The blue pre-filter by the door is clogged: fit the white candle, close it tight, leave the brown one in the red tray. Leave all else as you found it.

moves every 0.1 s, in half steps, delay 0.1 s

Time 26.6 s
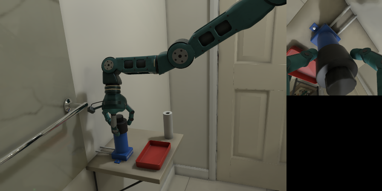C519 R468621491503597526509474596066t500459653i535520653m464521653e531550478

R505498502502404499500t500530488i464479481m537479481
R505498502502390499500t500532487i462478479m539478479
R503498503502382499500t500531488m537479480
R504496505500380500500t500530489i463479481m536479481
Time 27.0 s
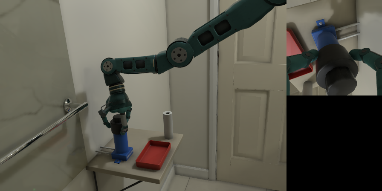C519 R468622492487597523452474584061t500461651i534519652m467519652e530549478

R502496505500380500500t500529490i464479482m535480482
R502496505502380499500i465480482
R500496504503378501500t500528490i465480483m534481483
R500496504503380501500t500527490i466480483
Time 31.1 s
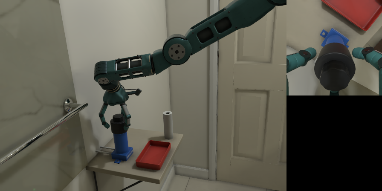C519 R468619492500600501468501405073t500455653i539523652m461522652e526544468

R500500500500496500500t500505500
R500500500500492500500t500505500i496497500m504498500
R500500500500472500500t500504500i499500500m504498500
R500500500500446500500t500508498i490494498m510494498
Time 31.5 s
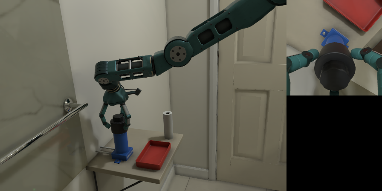C519 R468619492500600501473501404065t500460653i536521653m465520652e527546468

R500498500500422500500t500519494i475486491m523486491
R500498500500410500500t500529488i463479482m535480482
R500496500500404500500t500525490i468481485m531482485
R502494499500402500500t500522492i472484488m527485488
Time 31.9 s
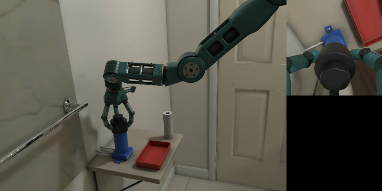C519 R468619492500600500528500404059t500463652i534520652m467519652e537560467

R502494499500402500500t500519494i474485490m524486490
R500492500501404502500t500518494i476486490m523487491
R501492502501418502500t500517495i477487492m522488492
R501492502501436502500t500516495m521488492
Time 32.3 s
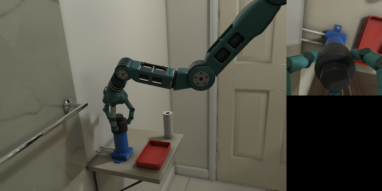C519 R468619492500600500583500444060t500463652i534520652m467519652e546568469

R501494502500464500500i478487492
R502500499500486500500
R500502500m520489493
hold
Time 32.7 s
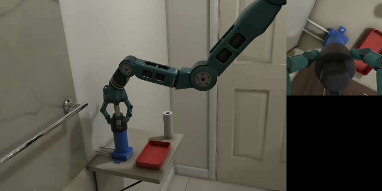C519 R468617492499600500593501464060t500463652i534520652m467519652e548570471

R502498499
R502486499499500498500
R503470501
R506450508500504500500
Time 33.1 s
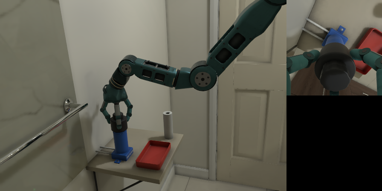C519 R468616492500600500593500464060t500463652i534520652m467519652e548570471

R513436518500508500500
R525442541500514500500t500515496m522488492
R538462560500520500500
R545502567499524498500
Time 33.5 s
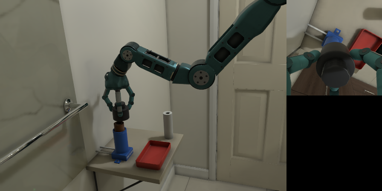C519 R471605498499600500590501457060t500464652i534520652m466519652e547569473

R543538562499524498500
R537574554499520498500i478488492m521489492
R529594546500516500500t500513496i479488493m521489493
R527604541502514499500i479489493m520490493
